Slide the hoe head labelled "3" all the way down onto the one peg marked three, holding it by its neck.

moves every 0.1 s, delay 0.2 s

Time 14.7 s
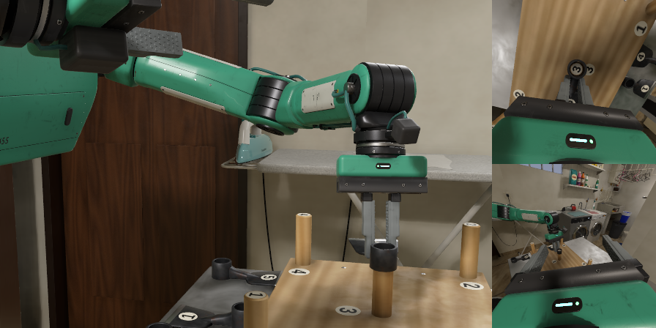C509 R496489367578507562561471426110e386546358 L544560435498597476400499507016e514515536

L499519502
L499519502
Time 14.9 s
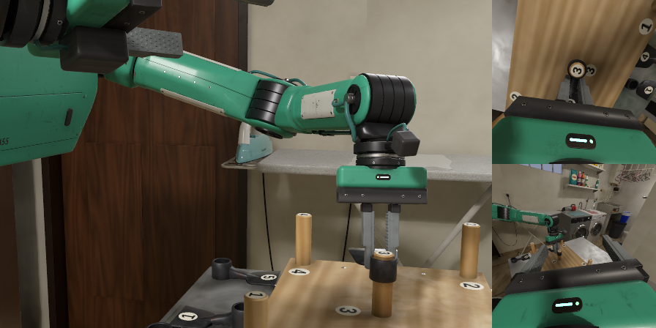C509 R496489367578507562561471426110e386546358 L544563435498597476400499507016e514517536

L499518501
L499512501
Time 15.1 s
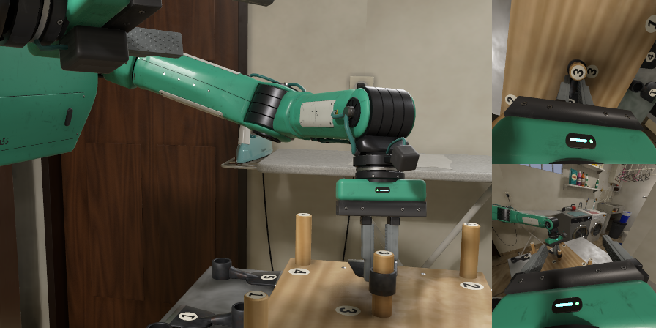C509 R496489367578507562561471426110e386546358 L544568435498597476400499507016e513519536

L499507502
hold
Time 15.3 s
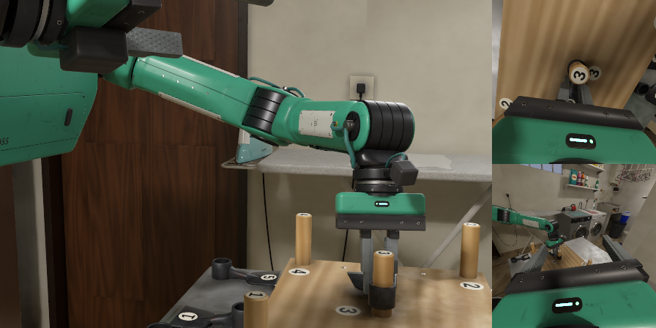C509 R496489367578507562561471426110e386546358 L544573435498597476400499507016e512521535

hold
L499499501
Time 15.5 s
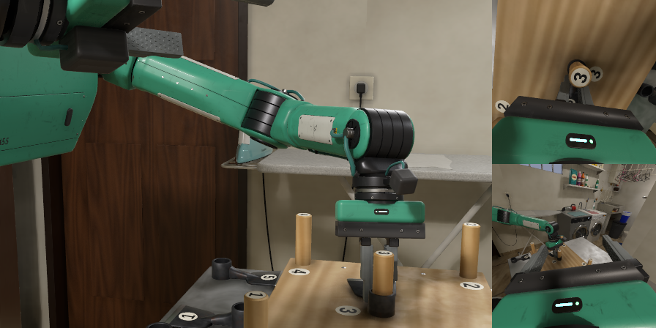C509 R496489367578507562561471426110e386546358 L544574435498597476400499507016e512522536

hold
L499499501500500500534
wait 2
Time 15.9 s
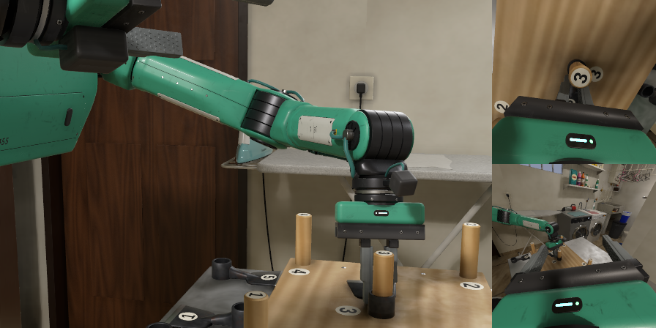C509 R496489367578507562561471426110e386546358 L544574435498597476400499507016e512522536

hold
L500497502
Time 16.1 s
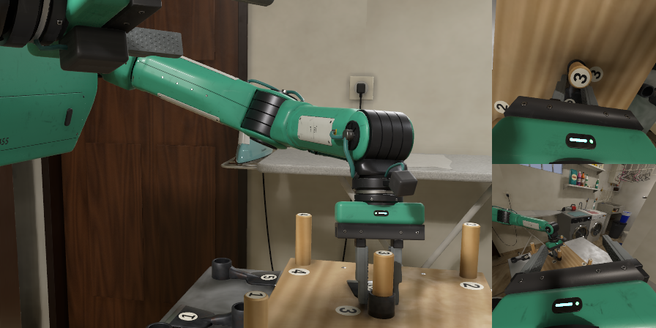C509 R496489367578507562561471426110e386546358 L544574435498597476400499507039e512522535

L500487503
L500474504
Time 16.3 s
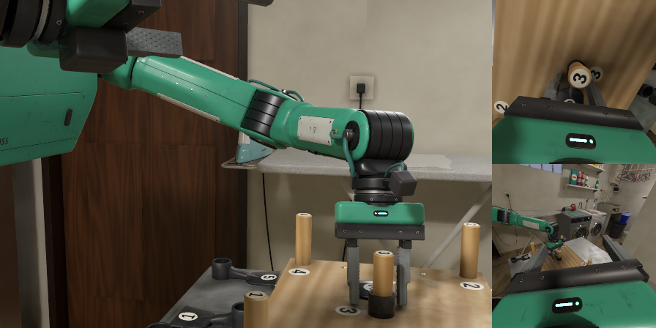C509 R496489367578507562561471426110e386546358 L544574435498597476400499507050e512522535

L499461504
L499454505
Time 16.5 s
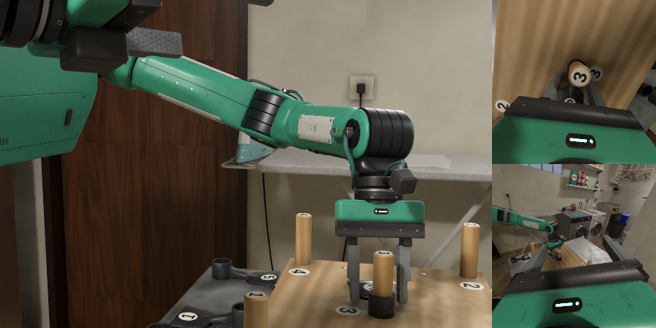C509 R496489367578507562561471426110e386546358 L544572435498597476400499507050e513521536

L499452505
L500455505
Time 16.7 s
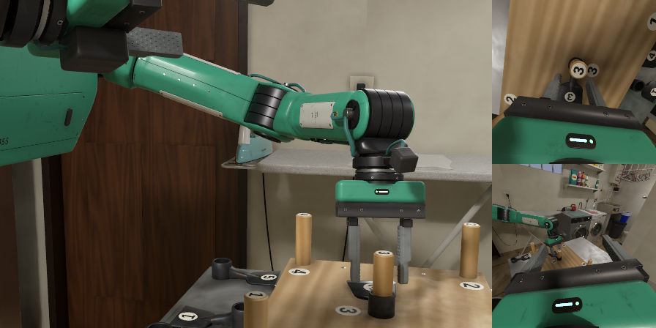C509 R496489367578507562561471426110e386546358 L544565436498597476400499507050e514518537

L500461505
L500469505
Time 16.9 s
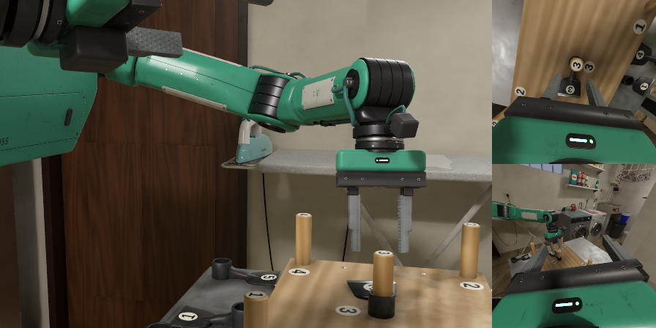C509 R496489367578507562561471426110e386546358 L544555437498597476400500507050e516513538

L499482503
L499493501
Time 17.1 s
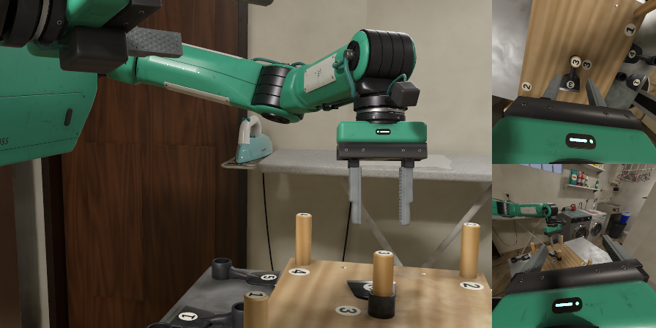C509 R496489367578507562561471426110e386546358 L544546438498597476400500507050e517509538

hold
hold
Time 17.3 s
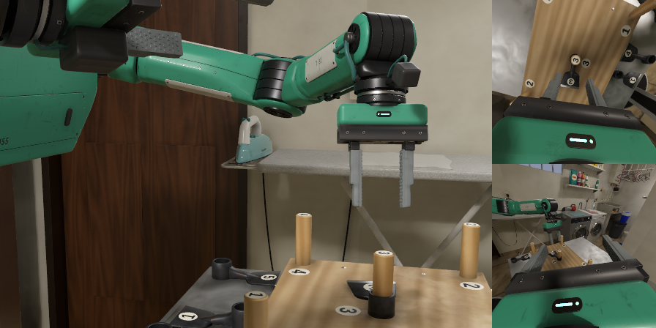C509 R496489367578507562561471426110e386546358 L544542438498597476400499507050e517506538

L499499502
hold
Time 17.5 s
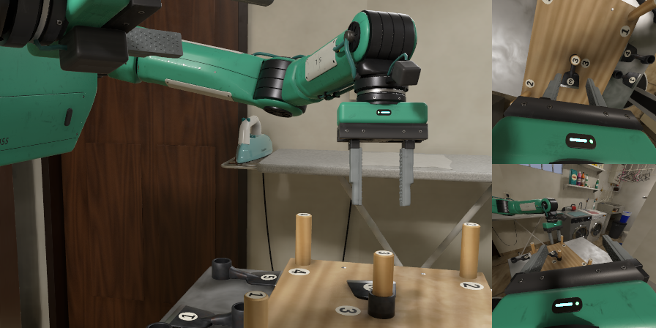C509 R496489367578507562561471426110e386546358 L544542438498597476400499507050e517506538

hold
hold
hold
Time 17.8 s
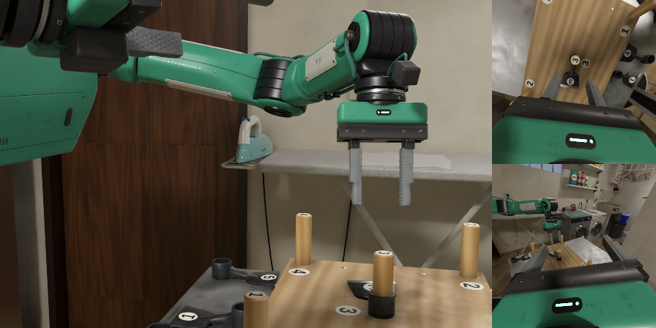C509 R496489367578507562561471426110e386546358 L544542438498597476400499507050e517506538

hold
hold
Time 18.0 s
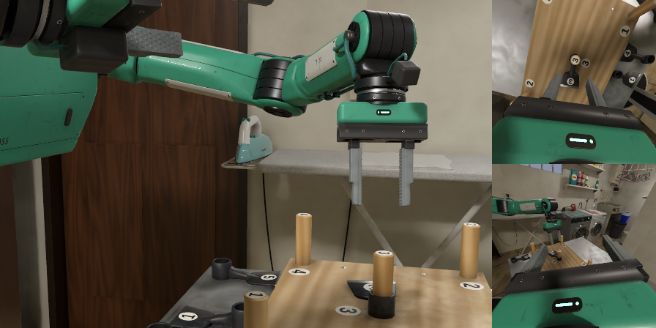C509 R496489367578507562561471426110e386546358 L544542438498597476400499507050e517506538

hold
hold
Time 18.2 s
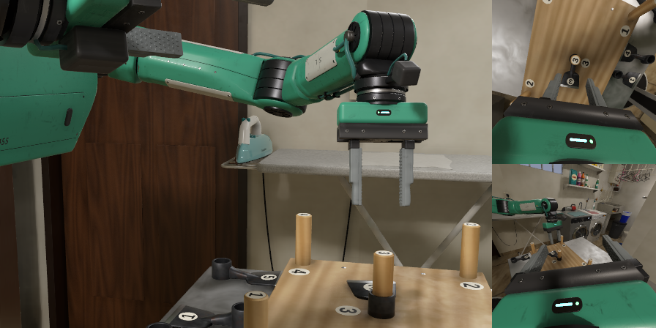C509 R496489367578507562561471426110e386546358 L544542438498597476400499507050e517506538

hold
hold
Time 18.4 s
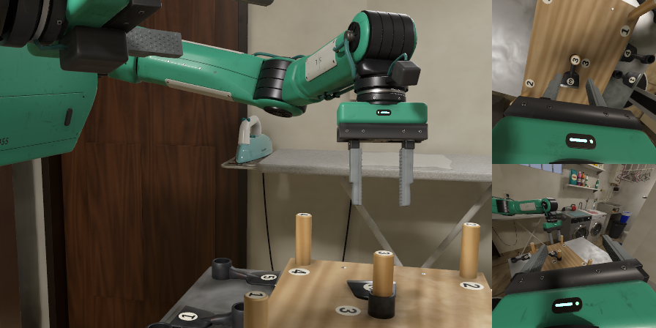C509 R496489367578507562561471426110e386546358 L544542438498597476400499507050e517506538

done
